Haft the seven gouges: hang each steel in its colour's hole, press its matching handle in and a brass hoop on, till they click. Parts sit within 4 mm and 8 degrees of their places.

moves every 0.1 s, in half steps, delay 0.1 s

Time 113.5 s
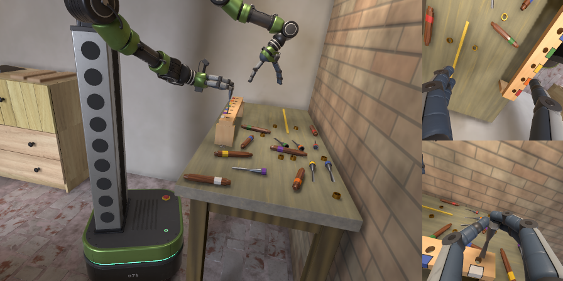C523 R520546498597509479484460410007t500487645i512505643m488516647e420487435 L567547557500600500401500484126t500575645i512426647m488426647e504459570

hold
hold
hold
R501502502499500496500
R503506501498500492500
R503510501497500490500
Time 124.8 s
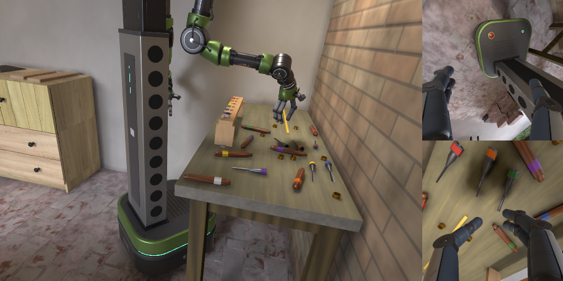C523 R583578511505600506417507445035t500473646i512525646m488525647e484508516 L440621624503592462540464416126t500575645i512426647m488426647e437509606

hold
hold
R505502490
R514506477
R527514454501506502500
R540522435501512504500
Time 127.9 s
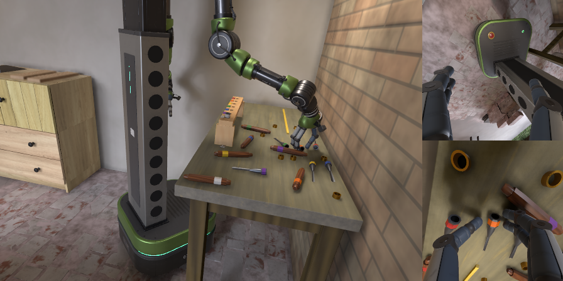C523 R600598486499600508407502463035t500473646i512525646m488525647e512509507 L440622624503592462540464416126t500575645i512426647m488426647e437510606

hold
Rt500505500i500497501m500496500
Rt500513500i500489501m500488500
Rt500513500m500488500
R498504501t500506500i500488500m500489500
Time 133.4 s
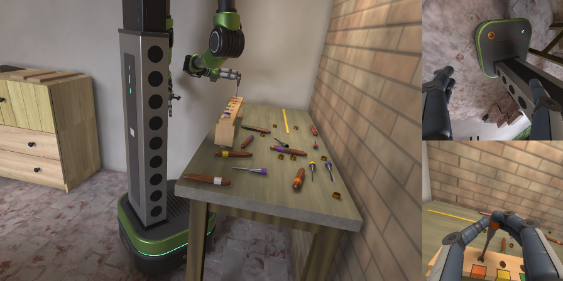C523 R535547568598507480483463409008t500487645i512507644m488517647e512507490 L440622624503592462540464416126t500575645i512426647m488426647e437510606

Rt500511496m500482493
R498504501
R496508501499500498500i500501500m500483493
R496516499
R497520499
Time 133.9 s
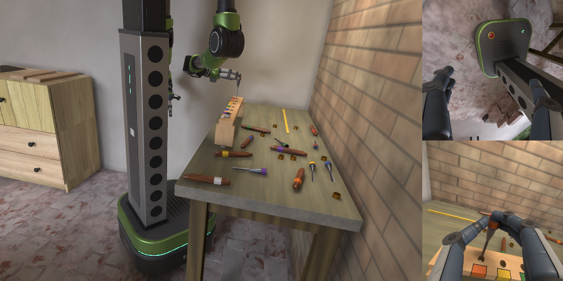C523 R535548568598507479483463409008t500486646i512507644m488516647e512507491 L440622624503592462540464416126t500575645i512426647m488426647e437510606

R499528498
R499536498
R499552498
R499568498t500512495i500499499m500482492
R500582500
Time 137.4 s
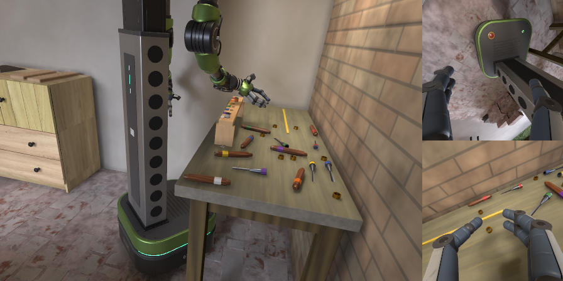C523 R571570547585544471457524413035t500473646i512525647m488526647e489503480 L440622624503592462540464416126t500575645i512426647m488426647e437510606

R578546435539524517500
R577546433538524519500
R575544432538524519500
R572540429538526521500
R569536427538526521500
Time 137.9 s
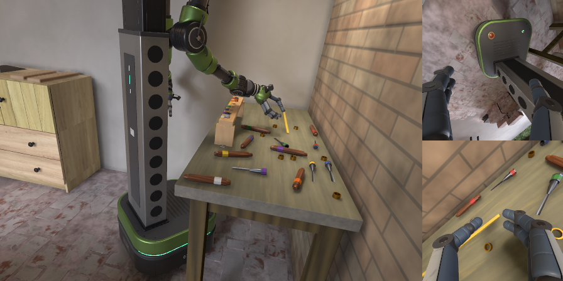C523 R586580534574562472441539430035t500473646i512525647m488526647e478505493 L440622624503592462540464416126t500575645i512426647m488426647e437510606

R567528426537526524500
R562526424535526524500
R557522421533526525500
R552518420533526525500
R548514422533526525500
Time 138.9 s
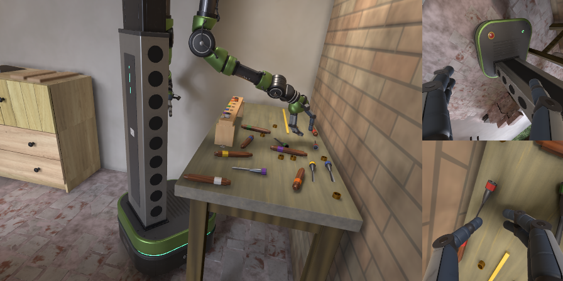C523 R608589507539591490410536476035t500473646i512525647m488526647e492509512 L440622624503592462540464416126t500575645i512426647m488426647e437510606

R533496433524530530500
R530500436524530528500
R522510449517524522500
R514518466511516515500
R507518481
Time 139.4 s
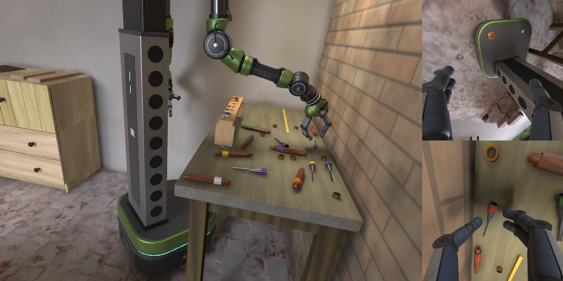C523 R615589494519598501402519499035t500473646i512525647m488526647e507510511 L440622624503592462540464416126t500575645i512426647m488426647e437510606

hold
hold
hold
hold
R500508500
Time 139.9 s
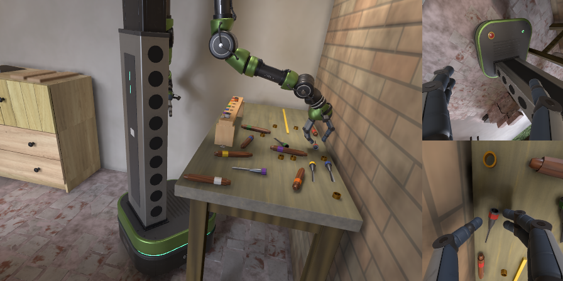C523 R616591492516599502401516503035t500473646i512525647m488526647e511509510 L440622624503592462540464416126t500575645i512426647m488426647e437510606

R501520502500502500500
R503532501
R503540501
R504536501
R502528499
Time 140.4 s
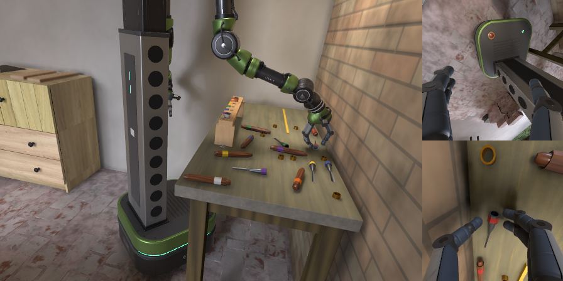C523 R616596492516599502401515503035t500473646i512525647m488526647e513509509 L440622624503592462540464416126t500575645i512426647m488426647e437510606

R502516499502500499500
R499508498
hold
Rt500504500i500497501m500496500
Rt500512500i500489501m500488500
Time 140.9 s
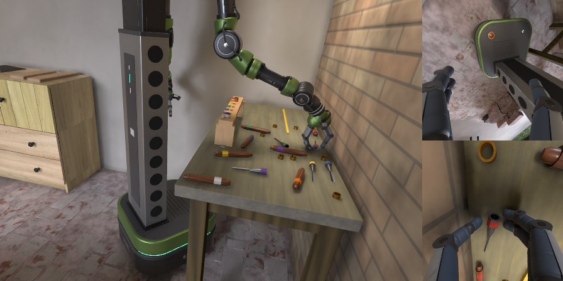C523 R617599493515599502401515504035t500473646i512525646m488525647e515509509 L440622624503592462540464416126t500575645i512426647m488426647e437510606

Rt500512500m500488500
Rt500511500i500488500m500488500
Rt500503499i500499500m500498499
Rt500508496i500497498m500493497
Rt500515493i500493496m500488495
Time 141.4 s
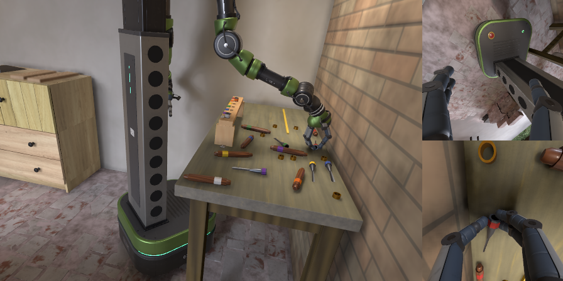C523 R617599492515599503401515504014t500484646i512514646m488516647e515509509 L440622624503592462540464416126t500575645i512426647m488426647e437510606

Rt500516492i500490495m500486494
Rt500516493i500492497m500483494
Ri500495498
Rt500514494i500496499m500484495
hold
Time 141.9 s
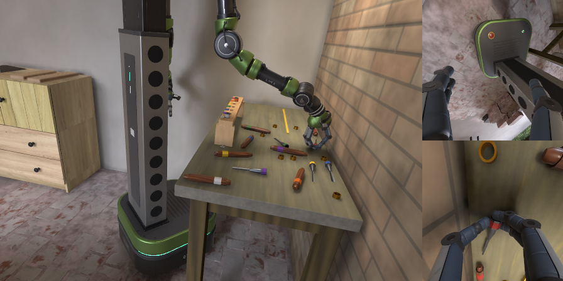C523 R617599492516599503401516504008t500488644i512508643m488517647e515509509 L440622624503592462540464416126t500575645i512426647m488426647e437510606

hold
R496488501
R492472502499498498500
R492456513496494493500t500513495i500498500m500479492
R490448526489488487500
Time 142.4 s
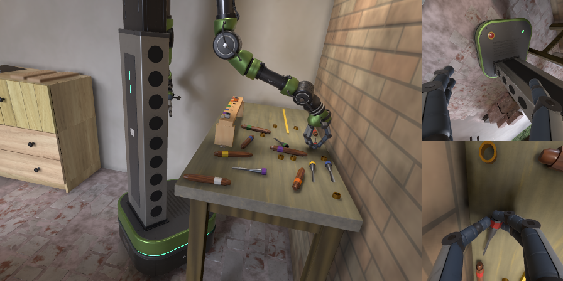C523 R617597493516599502401516503007t500489643i512508644m488519648e514509509 L440622624503592462540464416126t500575645i512426647m488426647e437510606

R488456542483480480500t500511495m500478490
R487470550479476473500
R487482557476474470500
R483490558473474467500
R479488559471476467500
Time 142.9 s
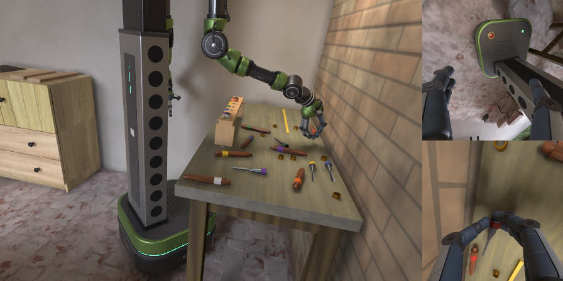C523 R615590501531595493406530487007t500488644i512507644m488518647e503510512 L440622624503592462540464416126t500575645i512426647m488426647e437510606

R473484561469476468500
R468478563467478469500
R462472567466476471500
R460466572466476471500
R457462575466476473500
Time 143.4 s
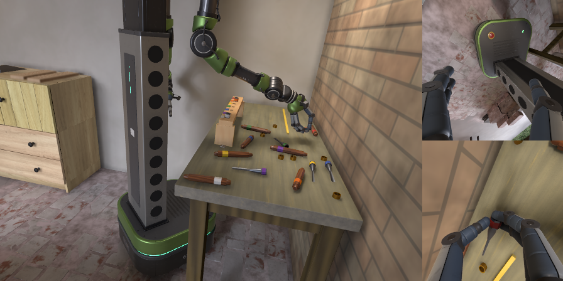C523 R610587513552583480418543463007t500488644i512507644m488518647e491509511 L440622624503592462540464416126t500575645i512426647m488426647e437510606

R453460578464478474500
R450460579462478474500
R445460578461478477500i500499500m500478490
R443458579459478477500
R441458578460478479500
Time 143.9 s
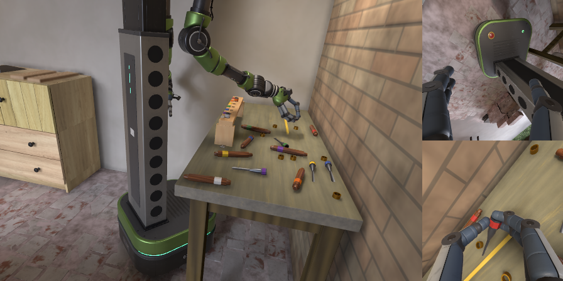C523 R601579528570566471433544440007t500488644i512507644m488518647e482507504 L440622624503592462540464416126t500575645i512426647m488426647e437510606

R436456577458478480500
R432454576458478482500
R429452579457478482500
R424450579457478484500
R418446579457478484500
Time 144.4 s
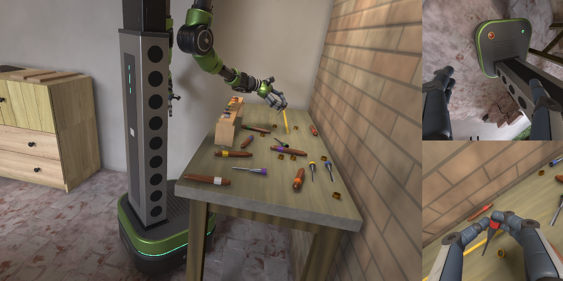C523 R588569544582546466449532420007t500488644i512507644m488518647e484506493 L440622624503592462540464416126t500575645i512426647m488426647e437510606

R416440577458478486500
R412436579456478487500t500512495i500501500
R409434577456480487500
R405434579456480489500
R401438578455480491500
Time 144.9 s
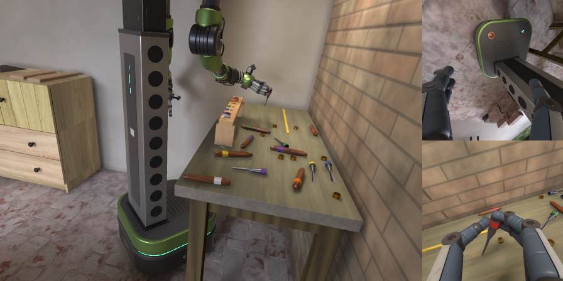C523 R571557560591527468464510407007t500488644i512508644m488518647e494506486 L440622624503592462540464416126t500575645i512426647m488426647e437510606

R397444577454480494500
R392454576453480496500
R391464573454482500500m500477489
R395476567454482502500
R404486556459484503500
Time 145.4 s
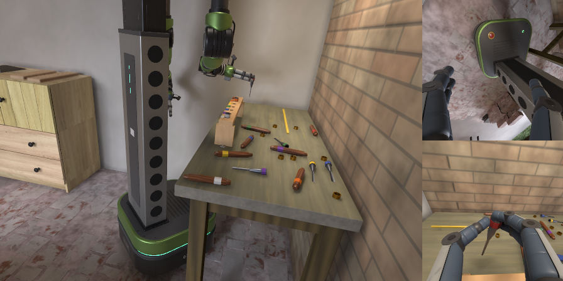C523 R551547575595515474477481405007t500488644i512508644m488517647e504507490 L440622624503592462540464416126t500575645i512426647m488426647e437510606

R425498541467486502500
R446506528477490501500
R469508514
hold
hold
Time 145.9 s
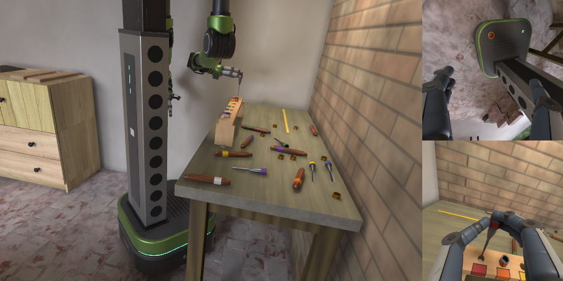C523 R538547582597511479485463408007t500488644i512508644m488517647e506509498 L440622624503592462540464416126t500575645i512426647m488426647e437510606

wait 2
R499506498500500500500
R498512501497500499500i500502501m500476488
R498518501
R498522501
R499530498
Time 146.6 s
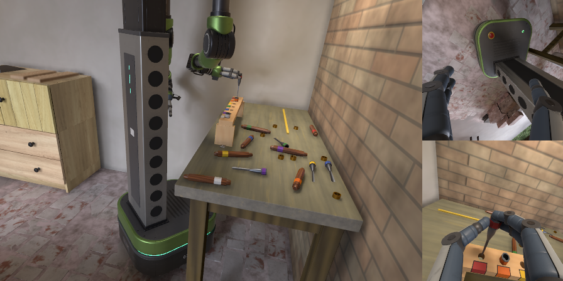C523 R538549582597510479484462409008t500488644i512508644m488517647e506509500 L440622624503592462540464416126t500575645i512426647m488426647e437510606

R499542498
R499560498
R499576498
R499586498
R499588498
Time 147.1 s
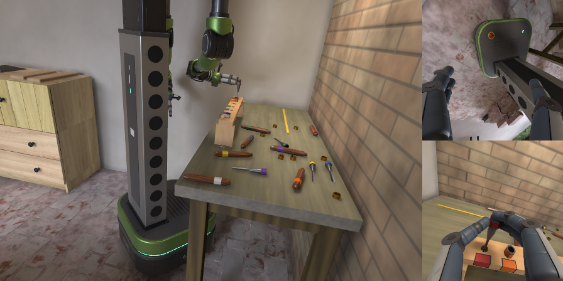C523 R538558582597510479484462409008t500488644i512508644m488517647e504509503 L440622624503592462540464416126t500575645i512426647m488426647e437510606

R499576498
R499558498t500509496m500482492
R499534498t500503499i500501500m500494498
Rt500499500m500501500
R499502498t500498500i500502500m500502500
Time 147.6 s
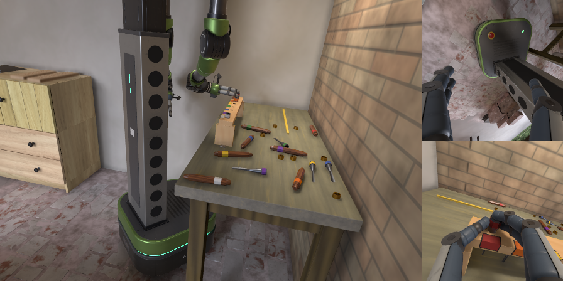C523 R538572582597510479484462409008t500487644i512508644m488518647e502510511 L440622624503592462540464416126t500575645i512426647m488426647e437510606

R499500498t500496500i500504500m500502499
Rt500495500i500505500m500503499
Rt500489501i500510502m500506500
Rt500487501i500510502m500505500
Rt500486502i500509502m500501500
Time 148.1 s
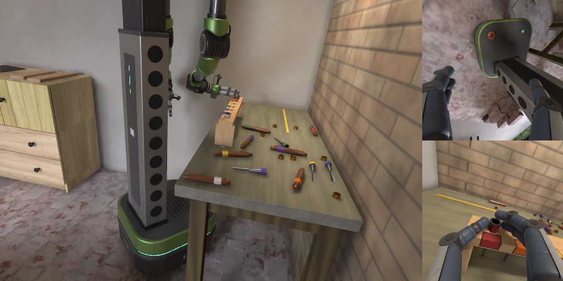C523 R538572582597510479484463409017t500484644i512514644m488523646e502510511 L440622624503592462540464416126t500575645i512426647m488426647e437510606

Rt500488502
R502496499t500489502i500503501
R502482499t500490502i500502501
R518470492503504501500
R545460477513512502500t500497501
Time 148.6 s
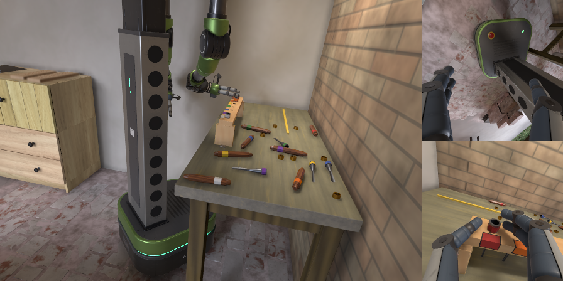C523 R537571582597510480485463408035t500471646i512523646m488524646e502510510 L440622624503592462540464416126t500575645i512426647m488426647e437510606

R575460457524520503500t500502499i500503500m500502500
R597464442532526502500t500504499
R607470428537530503500t500504499
R610476419540530502500t500503500
R610484410540530502500
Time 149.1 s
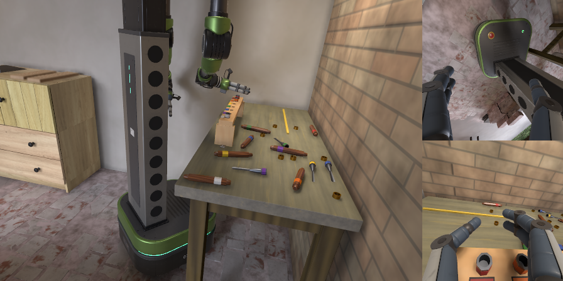C523 R551565574594517469473476407037t500471645i512526647m488526646e503509500 L440622624503592462540464416126t500575645i512426647m488426647e437510606

R606496403540530502500
R600510399539528504500
R592528393538526507500
R583542392537524509500
R575552388537524511500
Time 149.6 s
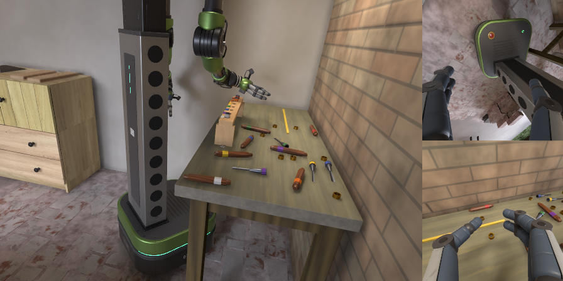C523 R573565556585530457455500411036t500473646i512526647m488526646e496507491 L440622624503592462540464416126t500575645i512426647m488426647e437510606

R568556386540524513500
R566556384540526514500
R561552382540528513500
R560548378540530513500
R555544375540530513500
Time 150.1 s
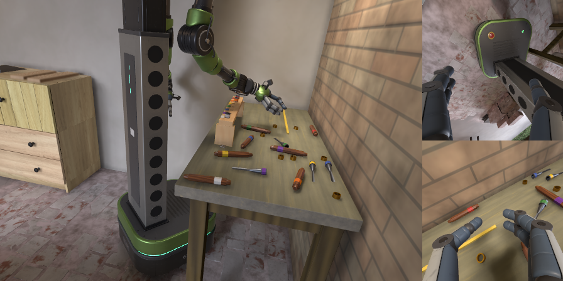C523 R587575534574549453439518423036t500473646i512526647m488526646e484506494 L440622624503592462540464416126t500575645i512426647m488426647e437510606

R550540375540532513500
R545536372539532511500
R539530372539534511500
R535524371539534511500
R528518371537534511500
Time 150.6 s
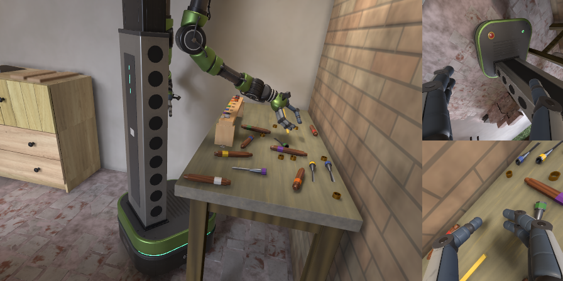C523 R597584509559567455423531444036t500473646i512526647m488526646e479507506 L440622624503592462540464416126t500575645i512426647m488426647e437510606

R521512369537534509500
R515508369536536507500
R505504370536536507500
R497500371534538508500
R487500374535538510500
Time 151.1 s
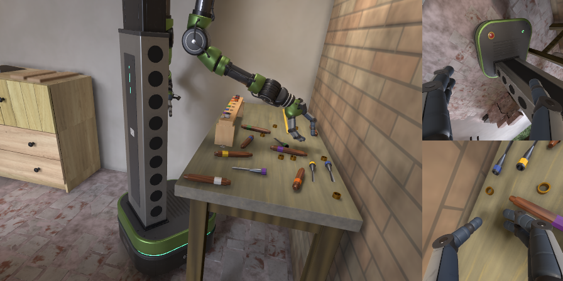C523 R602586484545581462411536473036t500473646i512526647m488526646e486508515 L440622624503592462540464416126t500575645i512426647m488426647e437510606

R481498374533540511500
R472500374531540513500
R466502374530538516500
R459504377531536519500
R451506379532536521500
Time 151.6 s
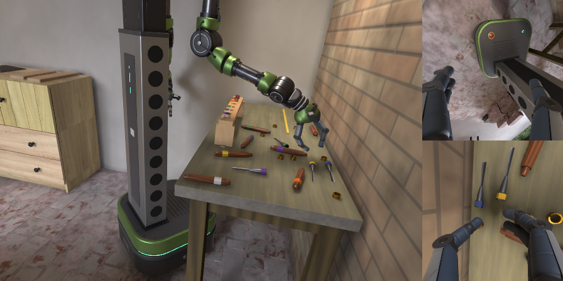C523 R598587460529592473405532505036t500473646i512526647m488526646e495509515 L440622624503592462540464416126t500575645i512426647m488426647e437510606

R443504382531536524500
R436504384531534524500
R430504392529532524500
R427510402528532522500
R435514422523526520500
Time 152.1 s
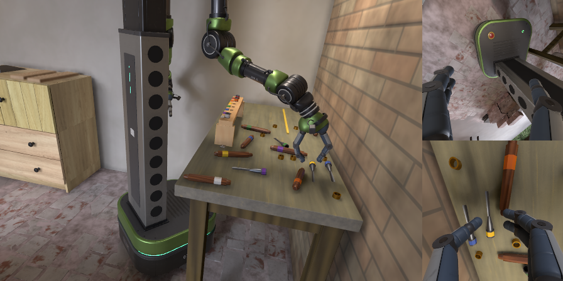C523 R589588439512598487406515530036t500473646i512526647m488526646e507509507 L440622624503592462540464416126t500575645i512426647m488426647e437510606

R451522444517520513500
R471520467509512508500
R484514484
hold
hold
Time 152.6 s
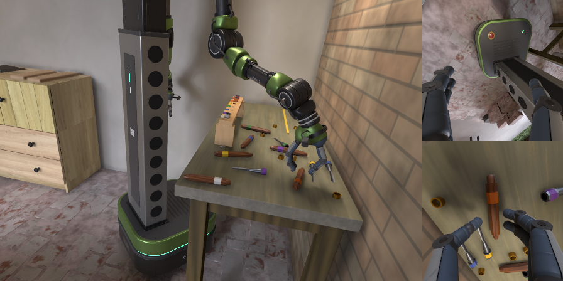C523 R578592426501600500411501545036t500473646i512526647m488526646e512508499 L440622623503592462540464416126t500575645i512426647m488426647e437510606

hold
hold
R499508503
R499520503501500502500
R499532503
R498538501
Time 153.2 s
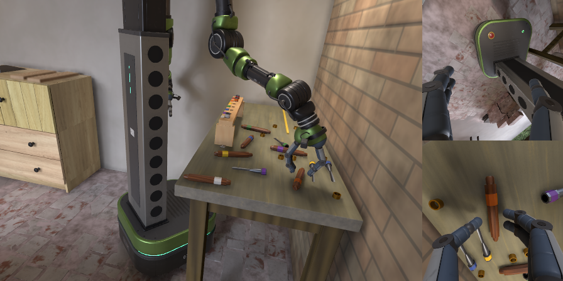C523 R577593426500600500411500545036t500473646i512526647m488526646e512508498 L440622624503592462540464416126t500575645i512426647m488426647e437510606

R496536501
R496528501
R498516501
hold
hold
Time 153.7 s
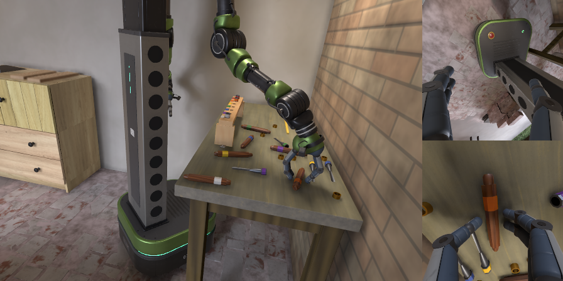C523 R577600426499600500411499545036t500473646i512526647m488526646e514508496 L440622623503592462540464416126t500575645i512426647m488426647e437510606

Rt500504500i500496500m500496500
Rt500505500i500495500m500495500
Ri500495500
Rt500505500i500495500m500495500
Rt500505500i500495500m500495500
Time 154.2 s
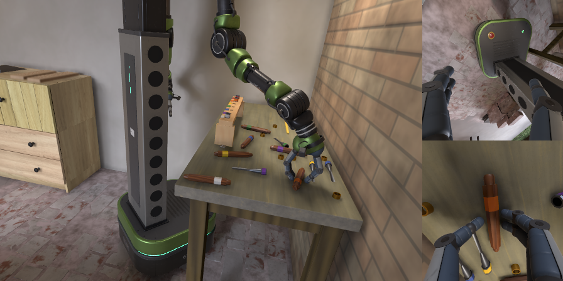C523 R578600426500600500411500545028t500477645i512522647m488522646e514508496 L440622624503592462540464416126t500575645i512426647m488426647e437510606

Rt500505500i500495500m500495500
Rt500505500i500495500m500495500
Rt500505500i500495500m500495500
Rt500501500i500499500m500499500
Rt500512495i500491497m500492497
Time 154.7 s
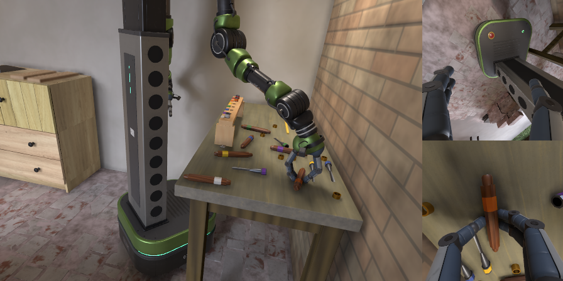C523 R578599426500600500411500545019t500481646i512517647m488517647e514508496 L440622624503592462540464416126t500575645i512426647m488426647e437510606

Rt500523488i500483492m500483492
Rt500531483i500476488m500476489
Rt500529484m500477489
Rt500528485
Ri500476489
hold
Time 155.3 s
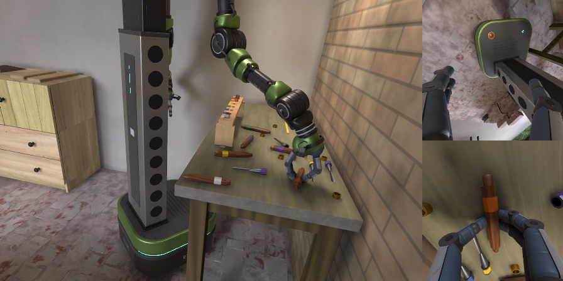C523 R577600426499600500411499545014t500484644i512515646m488515646e514508496 L440622624503592462540464416126t500575645i512426647m488426647e437510606

hold
R498486501
R501472502499500498500
R514454512494496494500
R529448526488492487500
R546454544479486481500
R558464557471482476500
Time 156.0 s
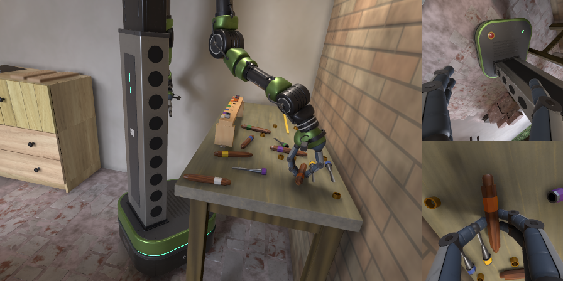C523 R579595427502600498410503544014t500484644i512515646m488515646e512508499 L440622623503592462540464416126t500575645i512426647m488426647e437510606

R560474569468482472500
R558476576465482469500
R551476580463484470500
R544474585461484470500
R537476591459486475500
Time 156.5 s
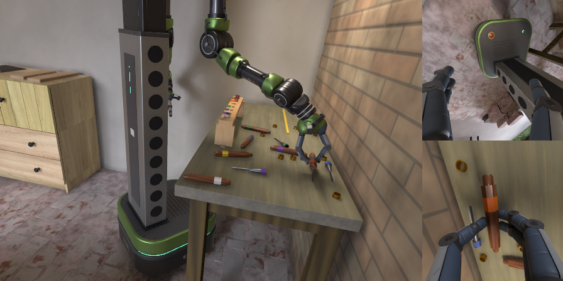C523 R591588440521595478408527530014t500484644i512515646m488515646e503510511 L440622624503592462540464416126t500575645i512426647m488426647e437510606

R533476597457486478500
R528480602457484482500t500527486m500476488
R526482607457480484500
R519484613456478489500
R512486618458478493500
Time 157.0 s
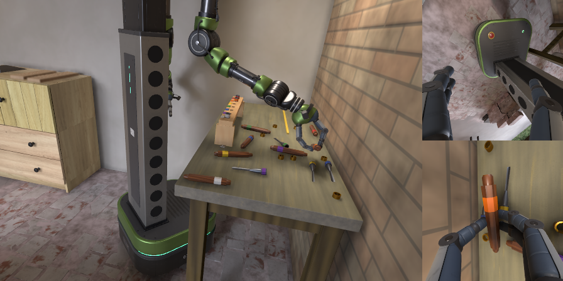C523 R598584458538581455412546509014t500484644i512515646m488515646e491509517 L440622624503592462540464416126t500575645i512426647m488426647e437510606

R500486620456476495500
R486486620457476497500
R475482619458474499500
R466478618458472499500
R460472618458472501500
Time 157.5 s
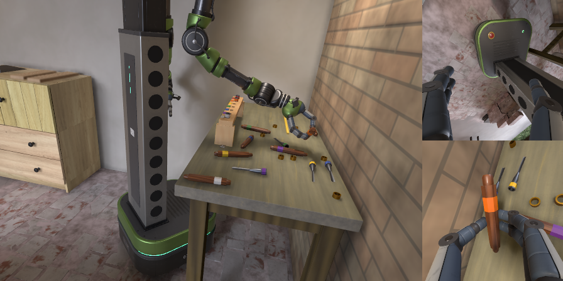C523 R599581482549563440414548480014t500484644i512515646m488515646e483508512 L440622624503592462540464416126t500575645i512426647m488426647e437510606

R456466617460472500500
R450462619460472500500
R443458619461472498500
R437456617461472498500
R433454614463472497500
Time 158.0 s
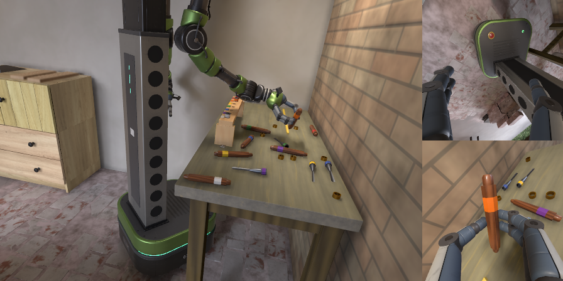C523 R590574505561545435421538452014t500484644i512515646m488515646e479506500 L440622624503592462540464416126t500575645i512426647m488426647e437510606

R428454611465474496500
R426456610467474496500
R421456607468476493500
R419458608470476493500
R416458606470478493500
